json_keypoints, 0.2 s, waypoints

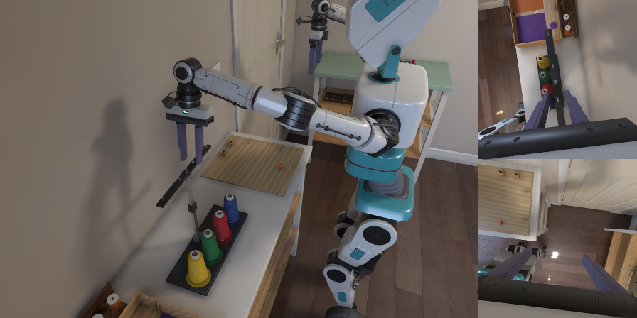R 367 -358 348, 0 0 -100, 0 -100 0, 128. L 552 471 350, 0 18 -98, 100 2 0, 39. Base. Camera 88 1150 947, 33 -73 -60, -92 -39 -3
{"right": {"points": [367.0, -357.7, 467.6, 367.0, -283.7, 347.6, 367.0, -431.7, 347.6]}, "left": {"points": [552.2, 449.4, 467.7, 581.8, 471.4, 349.7, 522.3, 470.2, 349.6]}, "base": [0.0, 0.0, 0.000]}

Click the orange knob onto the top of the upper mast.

{"right": {"points": [367.1, -358.0, 467.3, 367.1, -283.9, 347.3, 367.0, -431.9, 347.3]}, "left": {"points": [543.1, 427.0, 489.7, 575.8, 446.5, 371.7, 513.4, 450.2, 371.6]}, "base": [-0.2, 0.0, 0.000]}
